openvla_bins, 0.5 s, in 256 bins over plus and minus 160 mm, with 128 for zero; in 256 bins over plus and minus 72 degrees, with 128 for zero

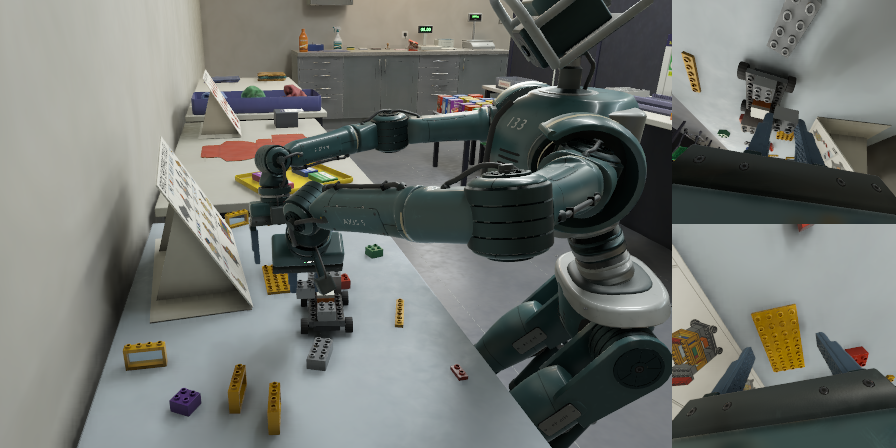R -123 69 1181, 5 98 19, 97 -9 22, 86. L -53 104 937, -8 61 79, -99 3 -12, 30. Base. Camera 533, 0 -93 -36

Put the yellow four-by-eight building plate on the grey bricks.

127 136 127 128 129 128 199 154 136 134 128 133 130 2 128 128 128
